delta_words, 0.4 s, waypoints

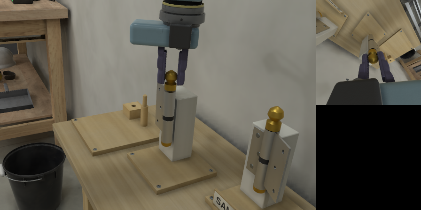R 42 197 532, -1 100 -1, -100 -1 10, 20. Camera 371, 2 43 90, 100 -5 0

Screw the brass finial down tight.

R left 5 near 8 cw 51 tipright 1 close 9
